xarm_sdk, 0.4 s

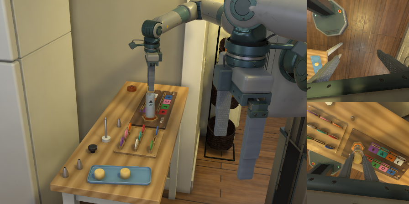R 400 -448 973, 0 0 -100, 0 -100 0, 30. L 352 434 1214, 0 0 -100, 0 100 0, 128. Base. Camera 564 932 1548, -12 -90 -42, -99 11 3
right.set_servo_cartesian([399.8, -448.0, 973.1, 179.8, 0.3, 0.0])
right.set_gripper_position(199)
left.set_servo_cartesian([352.2, 433.6, 1214.4, -180.0, -0.1, -180.0])
left.set_gripper_position(850)
base.move(0.0, 0.0, 0.0)

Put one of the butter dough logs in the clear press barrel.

right.set_servo_cartesian([400.3, -446.9, 957.8, 179.8, 0.3, 0.0])
right.set_gripper_position(189)
left.set_servo_cartesian([352.2, 433.4, 1214.4, -180.0, -0.1, -180.0])
base.move(0.0, 0.1, 0.0)
